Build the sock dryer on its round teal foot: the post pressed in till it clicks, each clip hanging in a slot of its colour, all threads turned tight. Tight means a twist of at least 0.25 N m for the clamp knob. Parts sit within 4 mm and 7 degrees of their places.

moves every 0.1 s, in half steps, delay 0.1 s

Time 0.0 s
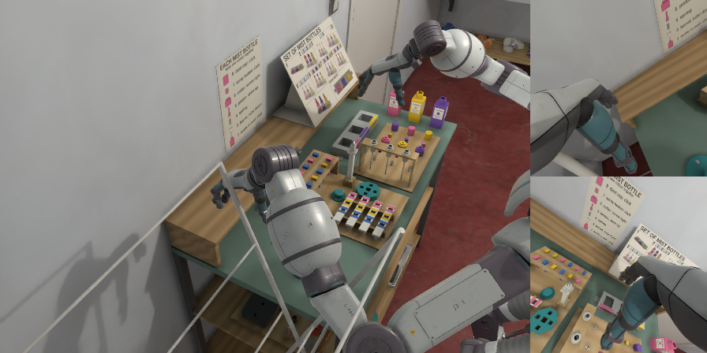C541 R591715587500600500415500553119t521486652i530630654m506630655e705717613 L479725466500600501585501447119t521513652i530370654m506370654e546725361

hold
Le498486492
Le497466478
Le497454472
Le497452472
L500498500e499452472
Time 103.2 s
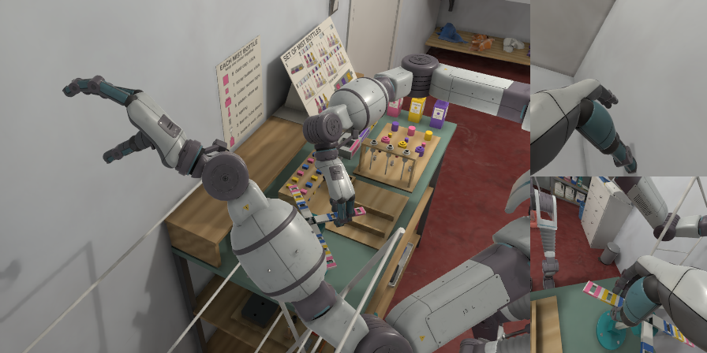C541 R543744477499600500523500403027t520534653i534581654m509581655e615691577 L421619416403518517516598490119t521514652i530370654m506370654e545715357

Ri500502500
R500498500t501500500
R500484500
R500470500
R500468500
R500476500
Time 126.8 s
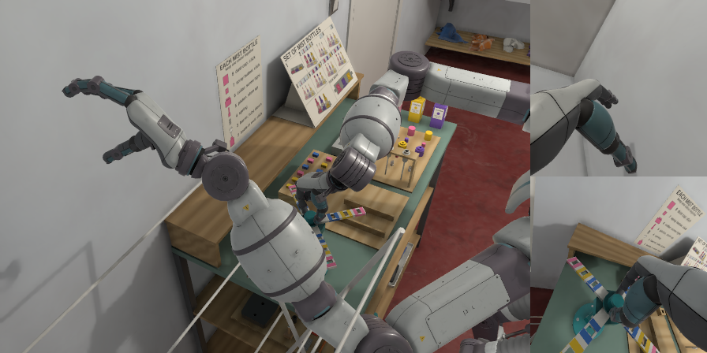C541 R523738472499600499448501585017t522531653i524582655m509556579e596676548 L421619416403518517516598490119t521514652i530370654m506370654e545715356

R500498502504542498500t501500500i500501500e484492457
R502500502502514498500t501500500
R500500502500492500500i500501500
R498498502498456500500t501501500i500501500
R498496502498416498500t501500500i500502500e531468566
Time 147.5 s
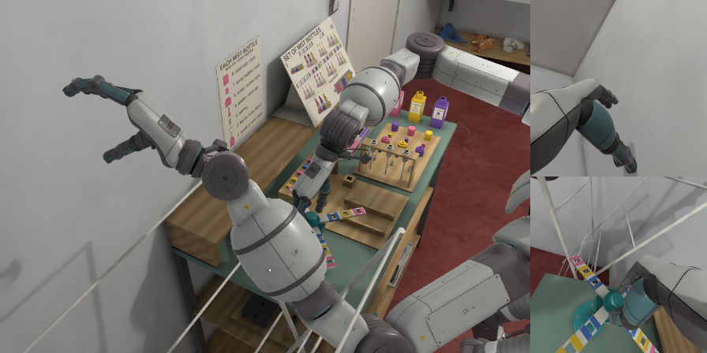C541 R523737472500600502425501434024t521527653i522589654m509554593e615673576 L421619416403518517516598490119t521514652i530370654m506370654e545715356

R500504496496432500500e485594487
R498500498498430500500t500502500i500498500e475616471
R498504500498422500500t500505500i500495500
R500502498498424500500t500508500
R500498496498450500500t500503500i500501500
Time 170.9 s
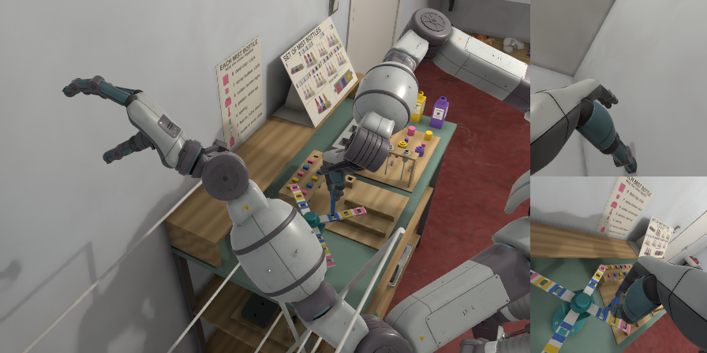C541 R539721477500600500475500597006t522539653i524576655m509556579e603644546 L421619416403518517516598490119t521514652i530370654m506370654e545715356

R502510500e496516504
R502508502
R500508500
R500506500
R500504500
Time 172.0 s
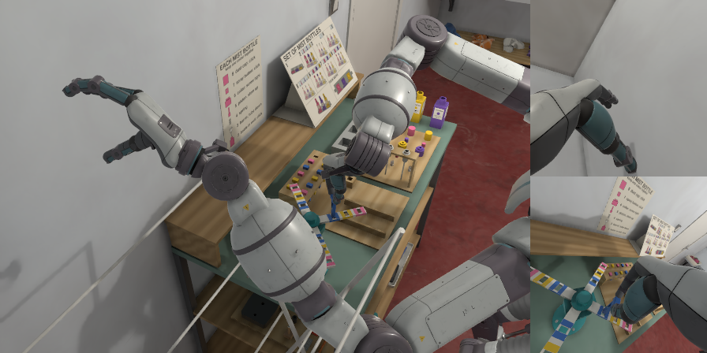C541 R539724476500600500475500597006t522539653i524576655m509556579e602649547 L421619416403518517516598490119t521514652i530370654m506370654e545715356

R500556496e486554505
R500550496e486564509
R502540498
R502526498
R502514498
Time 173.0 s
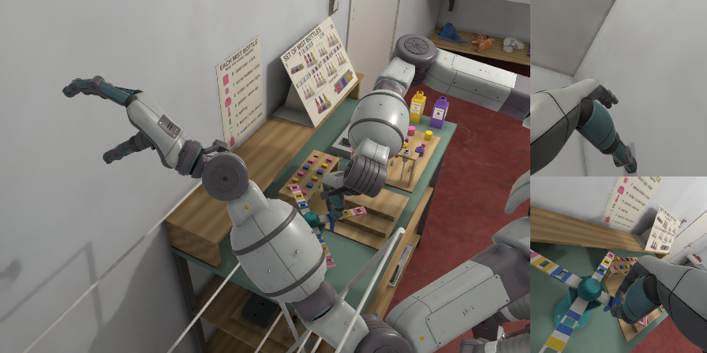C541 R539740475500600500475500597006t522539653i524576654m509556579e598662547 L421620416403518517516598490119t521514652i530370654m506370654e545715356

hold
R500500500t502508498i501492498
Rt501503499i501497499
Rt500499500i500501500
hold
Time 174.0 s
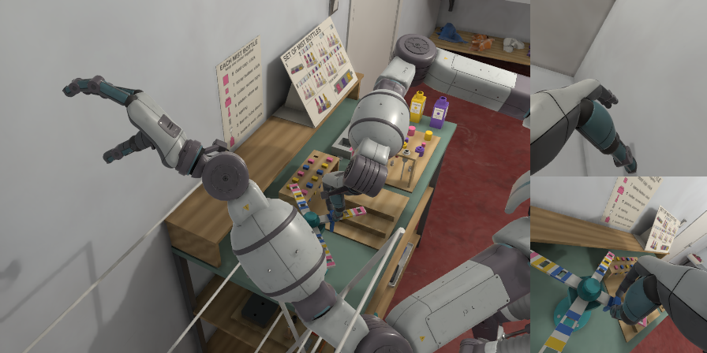C541 R540739475500600500475500597010t522537653i524578655m509556579e598662547 L421619416403518517516598490119t521514652i530370654m506370654e545715356

Ri499501500m500498508
R500496500i499501500m500498509
R500478500t499499500m500500507
R500456506500498500500i500501500m500501506e510470505
R496464548500482500500i500502500m500500503e536436538
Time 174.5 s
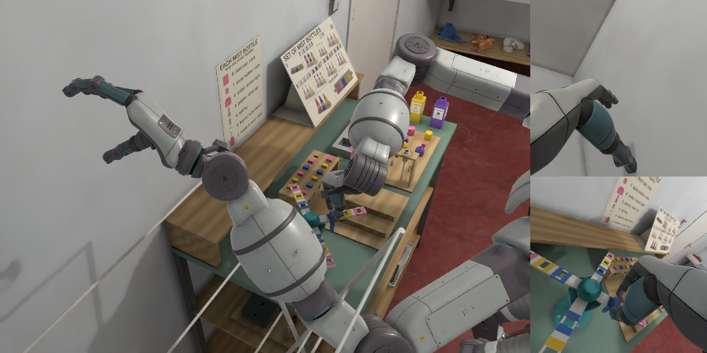C541 R540738475500600500475500597012t522535653i523581655m509554588e598661547 L421619416403518517516598490119t521514652i530370654m506370654e545715356

R489486596500464500500t500499500m500500503e562442583
R486506623498462500500e571478606
R485522629498470500500e571502606
R483532627500476500500e569512598
R484534621500478500500e567534594
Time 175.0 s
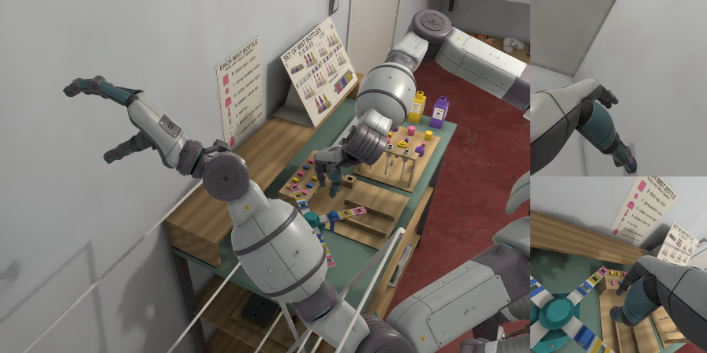C541 R537735499500600500452500588015t521533653i523583655m509554593e612652567 L422619416403518517516598490119t521514652i530370654m506370654e545715356

R486538619500478500500
R488542622498480502500
R486540621498480502500e570528572
R486546621500478502500e567528560
R486546619500478502500e569530558
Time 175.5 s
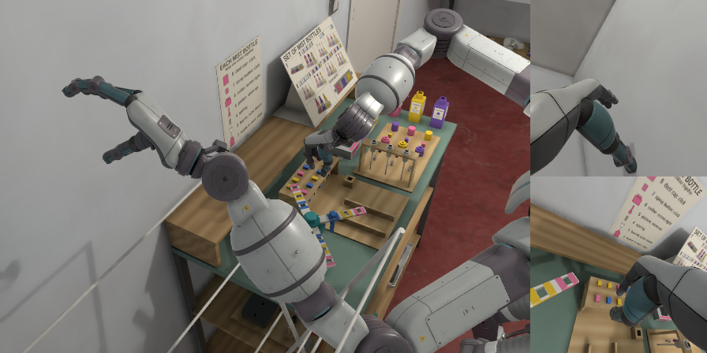C541 R533745532501600500435501576015t521533653i523583655m509554593e631661589 L421619416403518517516598490119t521514652i530370654m506370654e545715356

R486546615500478502500e565532551
R487544601500478502500e556528541
R490540584500478502500
R491528560500480502500
R496524538498482502500
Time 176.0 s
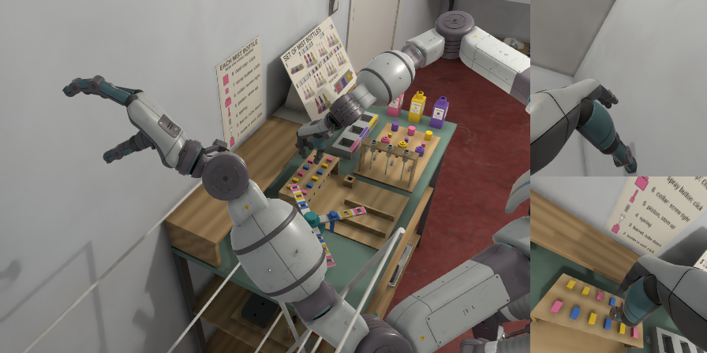C541 R529756558501600500422500562015t521533653i523583655m509554593e646668601 L421619416403518517516598490119t521514652i530370654m506370654e545715356

R497514520500486502500
R497506510500492500500
hold
R500502500
R500502500500500502500
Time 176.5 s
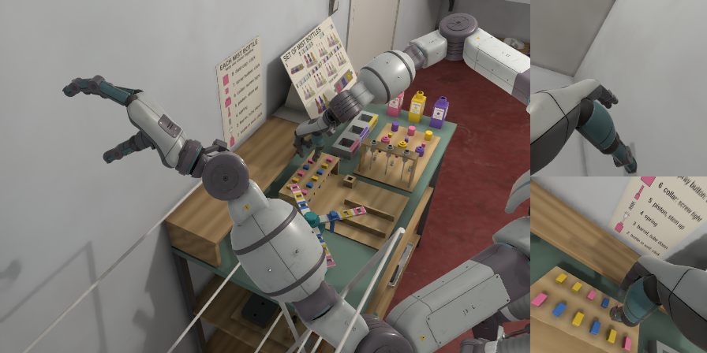C541 R528760566501600500414501552015t521533653i523583655m509554593e650671604 L421619416403518517516598490119t521514652i530370654m506370654e545715356

hold
hold
hold
hold
R493512486
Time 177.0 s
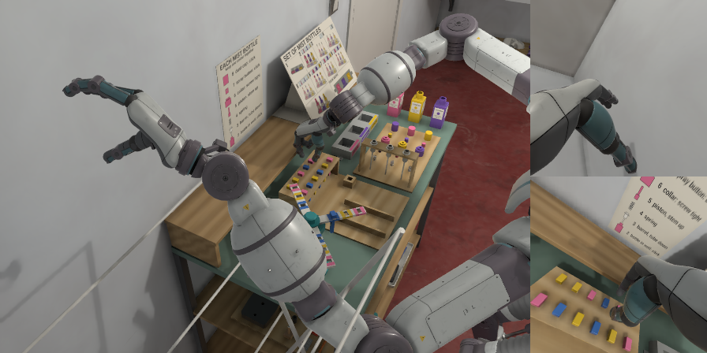C541 R528760566500600500414500552015t521533653i523583655m509554593e650672604 L421619416403518517516598490119t521514652i530370654m506370654e545715356

R487526475e473508487
R489534479
R494528492
R500520500
R500512500
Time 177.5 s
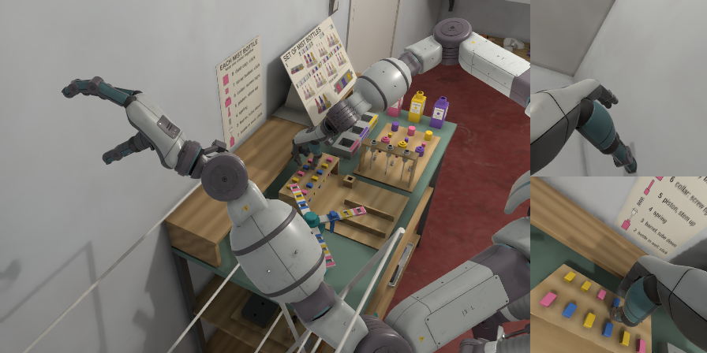C541 R526767562500600500414500552015t521533653i523583655m509554593e646674602 L421620416403518517516598490119t521514652i530370654m506370654e545715356

R500506500
hold
Rt500502500i500498500
Rt500506500i500495500
hold
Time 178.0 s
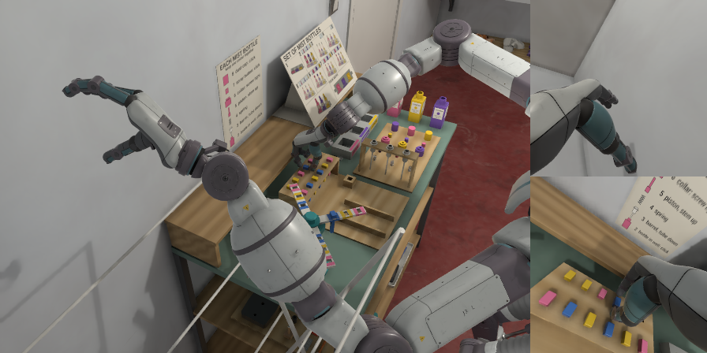C541 R526768562500600500414500551014t521534653i523582655m509554593e646675602 L421619416403518517516598490119t521514652i530370654m506370654e545715356

Rt500505500i500500499
Rt500505500i500501500
Rt500502499i500496499
R500502500t500505498i501491499m500500498
Rt500505498m500499496
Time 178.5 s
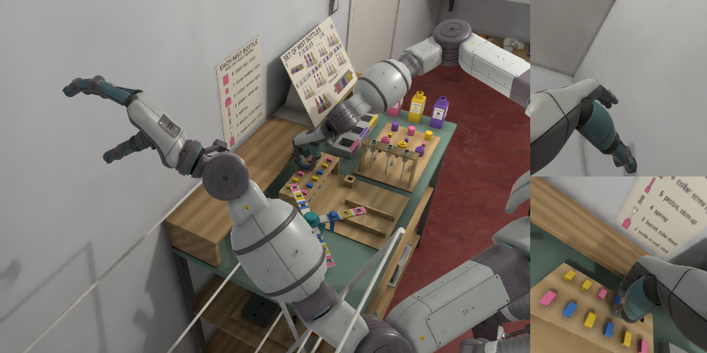C541 R526768562500600500414500552006t521540653i523580655m509554593e646675602 L421619416403518517516598490119t521514652i530370654m506370654e545715356

Rt501506498i501493498
Rt501508498i501492498m500500496
Rt501509498i501492498m500500496
Rt501510498i501491498m500500496
Rm500500496
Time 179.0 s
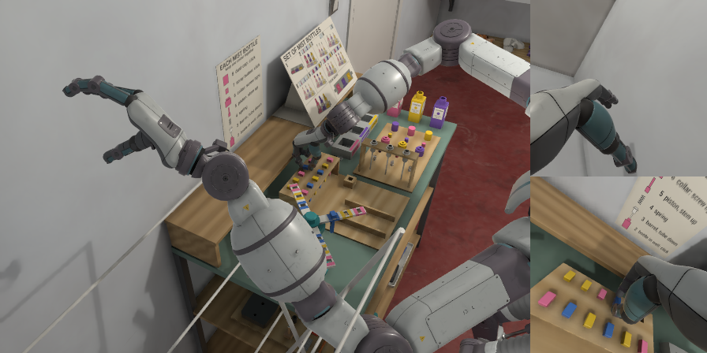C541 R526768562500600500414500552004t521541653i523577655m509554586e646675602 L421619416403518517516598490119t521514652i530370654m506370654e545715356

hold
Rm500500496
hold
hold
Rm500501498
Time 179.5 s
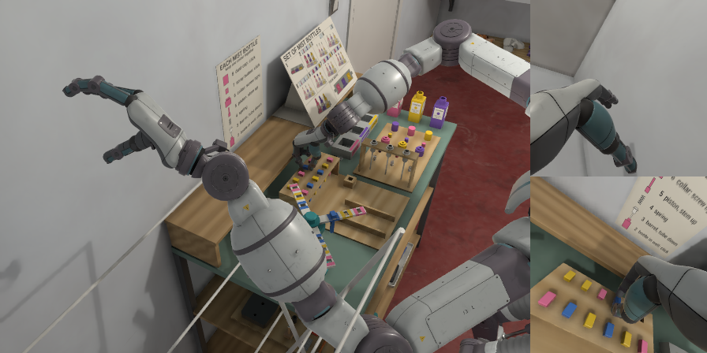C541 R526768562500600500414500552004t521541653i523577655m509554581e646675602 L421619416403518517516598490119t521514652i530370654m506370654e545715356

hold
R500486500
R500462500
R500434500e506460498
R500418500e510450499
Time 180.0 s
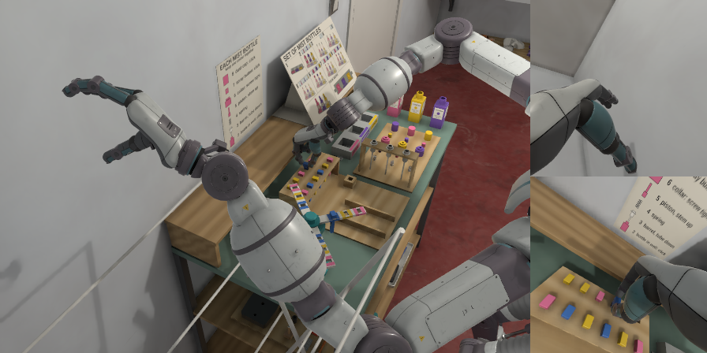C541 R526763562500600500414500552005t521541653i523577655m509555579e647674602 L421619416403518517516598490119t521514652i530370654m506370654e545715356

R500426500e508462498
R500452500e504478498
R497460490500492498500e504478498
R493448472500478498500e504476498
R491438443500470498500e498468492
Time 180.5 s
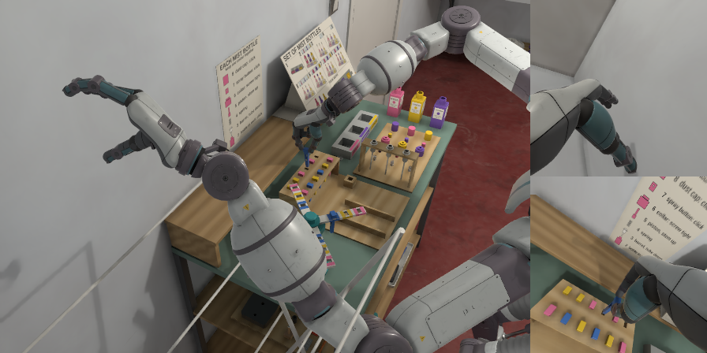C541 R526746561500600500412500548005t521541653i523577655m509555579e649664602 L421619416403518517516598490119t521514652i530370654m506370654e545715356

R488430417500470500500e485464483
R485432399498472500500e471464474
R483438393498474500500e465468470
R482442391500476500500e458468464
R484448389500476498500e454470460
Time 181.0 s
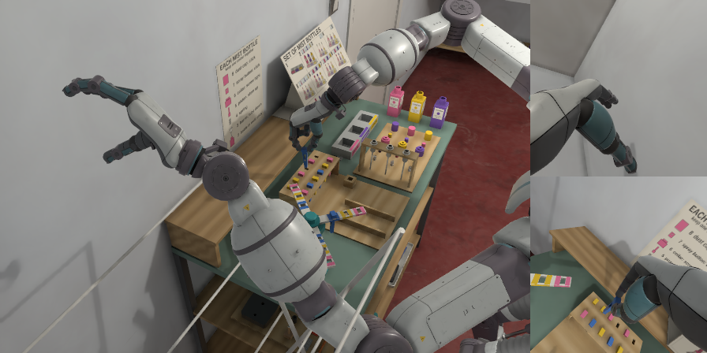C541 R522729537500600500403500523005t521541653i523577655m509555579e644655597 L421619416403518517516598490119t521514652i530370654m506370654e545715356

R482450387498476500500e450474455
R484458385498476500500e452478455
R482462385500476500500e448482451
R482468383500474500500e447488449
R483486393498472500500e450498453
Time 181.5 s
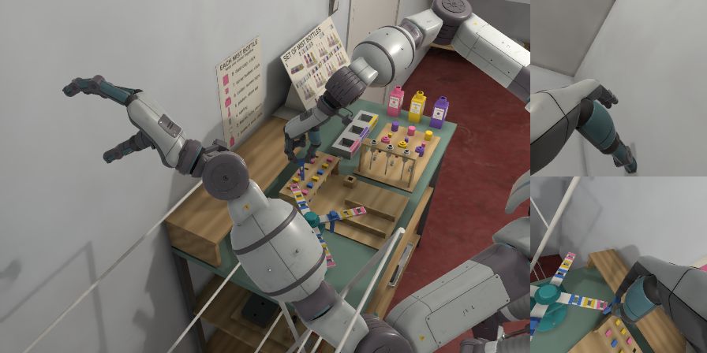C541 R518716506501600501400501500005t521541653i523577655m509555579e630648585 L421619416403518517516598490119t521514652i530370654m506370654e545715356

R485500409498472500500
R489514435498474500500
R494520462498478500500
R497520484498486500500
R500516492498492500500
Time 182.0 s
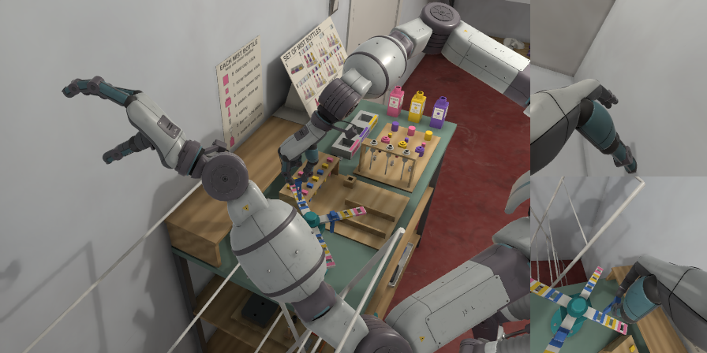C541 R515718487501600501403502477005t521541653i523577655m509555579e620651576 L421619416403518517516598490119t521514652i530370654m506370654e545715356

R500508498
R500504500500498500500
Rt502509497m500501500
hold
hold
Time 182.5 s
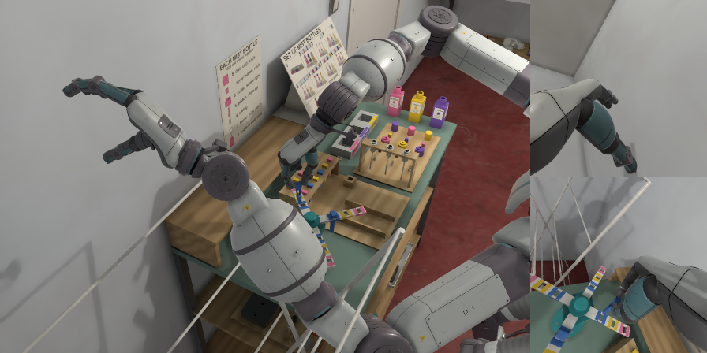C541 R515720486501600501403501474005t521541653i523577655m509555579e619653576 L421619416403518517516598490119t521514652i530370654m506370654e545715356

hold
R504502500
R508504500
R510504503
R510504503
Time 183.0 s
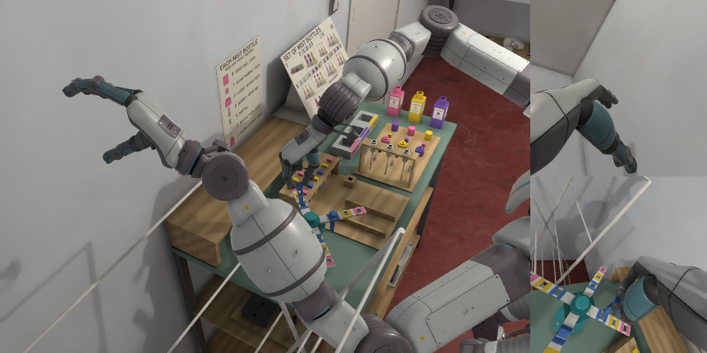C541 R516720486501600500403501474005t522541653i523577655m509556579e620653576 L421619416403518517516598490119t521514652i530370654m506370654e545715356

R508506502
R506508502
R504508502
R500510502e502500502
R498510502e500500500
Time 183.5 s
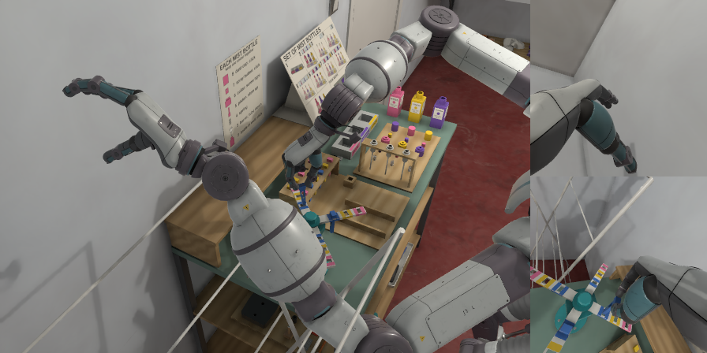C541 R518722487501600500403501475005t522541653i523577655m509556579e621654578 L421619416403518517516598490119t521514652i530370654m506370654e545715356

R500508500e500500500
R500506500
R500502500
hold
hold
R500504500
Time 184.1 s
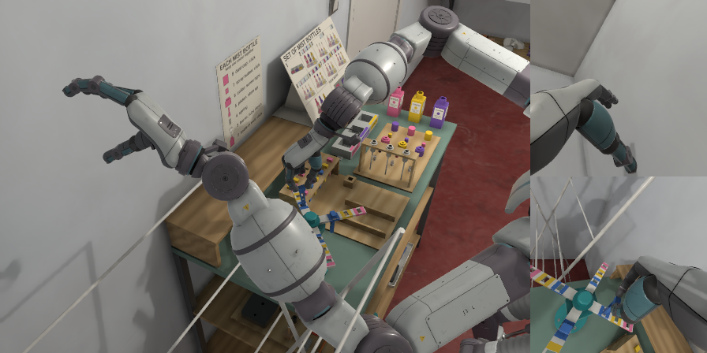C541 R517724487501600500403501475005t522541653i523577655m509556579e621654578 L421619416403518517516598490119t521514652i530370654m506370654e545715356

R502520502
R504540502
R504552502
R504554502e496524504
R504544502e498516504
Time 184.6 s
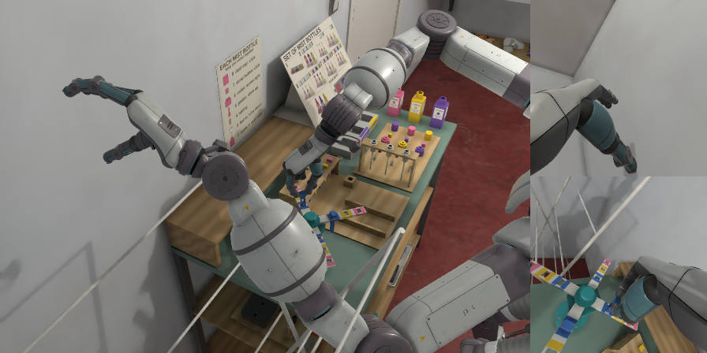C541 R518731487501600501403502475005t522541653i523577655m509556579e620659578 L421619416403518517516598490119t521514652i530370654m506370654e545715356

R504530500
R502518500
R502512500
hold
R500502500
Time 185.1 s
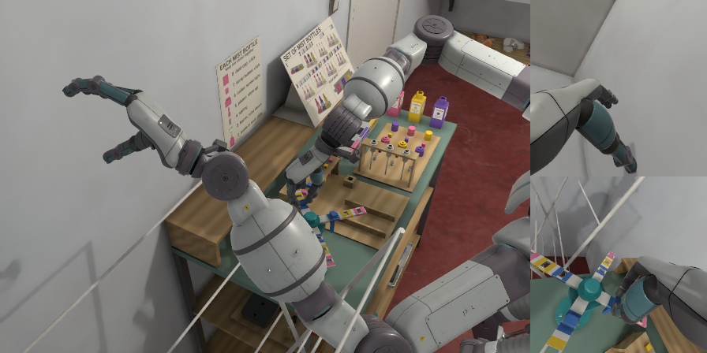C541 R519739487501600500403501475005t522541653i523578655m509556579e619662579 L421619416403518517516598490119t521514652i530370654m506370654e545715356

hold
hold
Rt501506499i501493498
Rt500502499i500497499
Rt500500499i500501500
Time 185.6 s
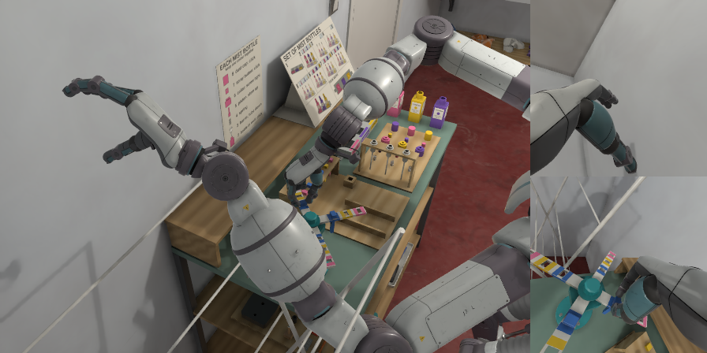C541 R519739487501600500403501475005t522541653i523578655m509556579e619662579 L421619416403518517516598490119t521514652i530370654m506370654e545715356

Rt500500499
Rt500499500i500501500
Ri500501500
R500496500t500498501i499502500
R500478500t500498500
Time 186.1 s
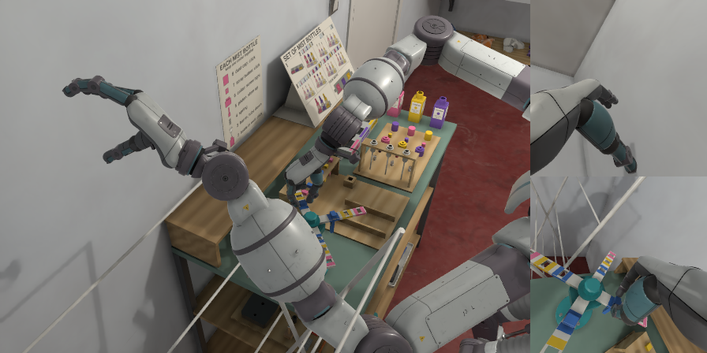C541 R519739487501600500403501475008t522539652i523580655m509556579e619662579 L421619416403518517516598490119t521514652i530370654m506370654e545715356

R504460508500504500500t500498500i500501500m500499504
R516470549500524500500t500496500i500502500m500500507e531470522
R529492592500542500500e552476543
R536512616500542500500m499501505e561492553
R536522618500534502500e561506553
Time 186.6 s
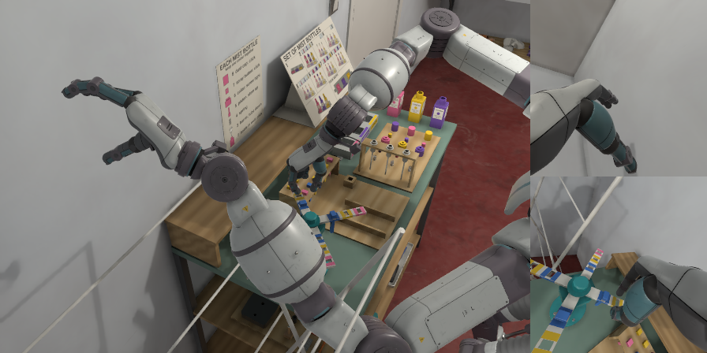C541 R522734497501600500400501491014t521535653i523583655m509555585e626657584 L421620416403518517516598490119t521514652i530370654m506370654e545715356

R536532616500528500500m500500503e563516553
R534534614502526500500m500500503e565516551
R536542612502526498500e566522549
R534540612502526500500m500500502e562522543
R534548610500526500500m500500502e558526537
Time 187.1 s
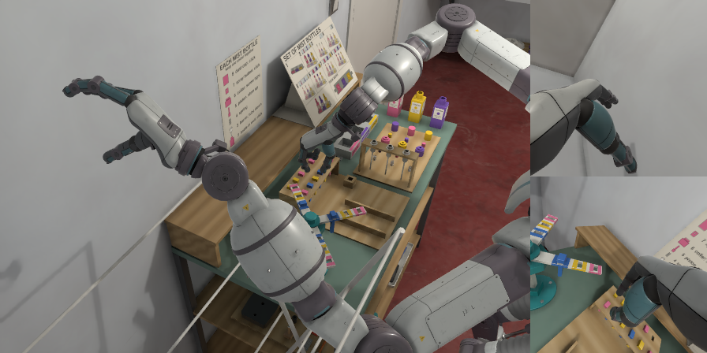C541 R531741526500600500401500516015t521534653i523583655m509556590e644661598 L421619416403518517516598490119t521514652i530370654m506370654e545715356

R533550606500526500500m500499502e554526533
R527548590502526500500
R522548569502526500500m500499501
R514540545502522500500
R507530526502518500500
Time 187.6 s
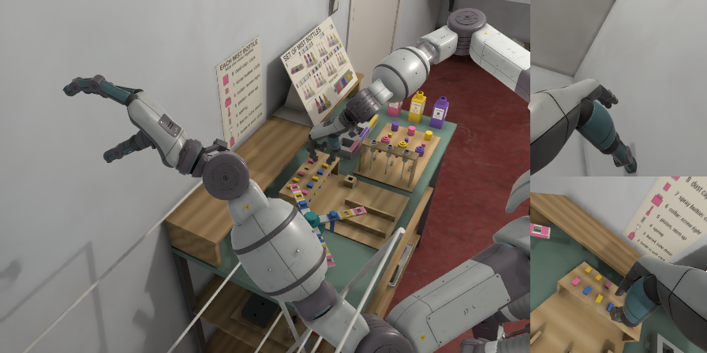C541 R540755555500600499409500542015t521534653i523583655m509555592e657669607 L421619416403518517516598490119t521514652i530370654m506370654e545715356

R503520512502512500500
R502512504500508500500
R500506500
Re496494498
hold
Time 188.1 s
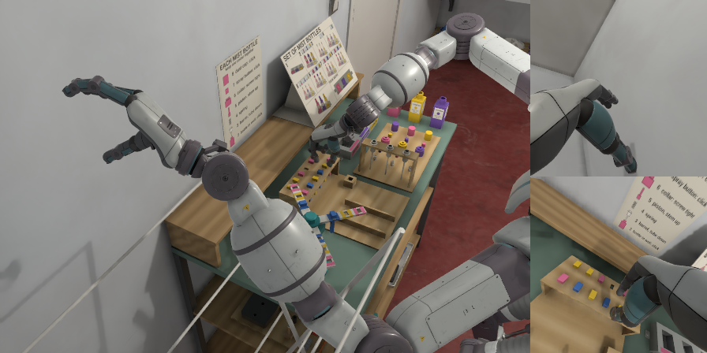C541 R541760558500600499414500551014t521534653i523583655m509554593e657673607 L421619416403518517516598490119t521514652i530370654m506370654e545715356

hold
hold
hold
R493512490
R485526479
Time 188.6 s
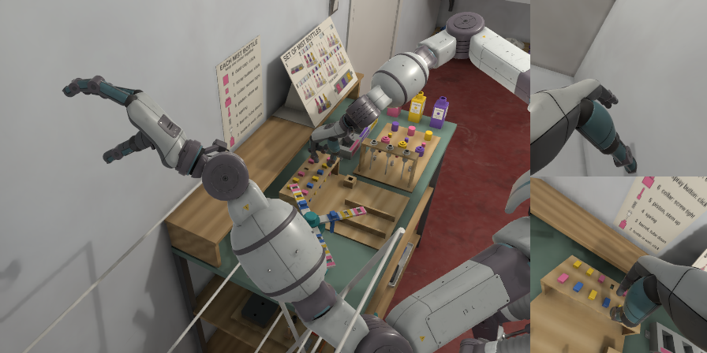C541 R540760558500600500414500551014t521534653i523583655m509554593e657672607 L421619416403518517516598490119t521514652i530370654m506370654e545715356

R487534481
R494530494
R500522500
R502514500500500500500
hold
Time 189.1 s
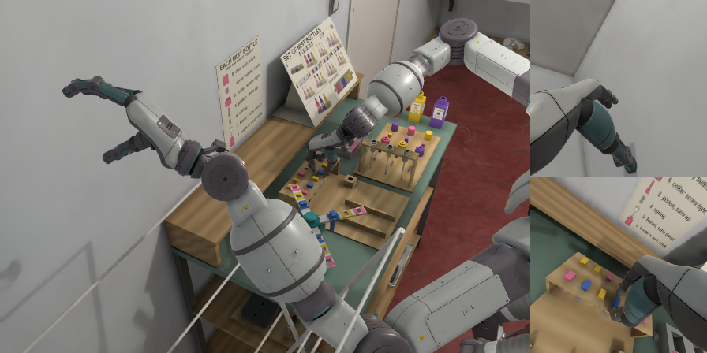C541 R538768555500600500414500551014t521534653i523583655m509554593e652676605 L421619416403518517516598490119t521514652i530370654m506370654e545715356

hold
Ri500498500
Rt500504500i500494500
hold
Ri501493500
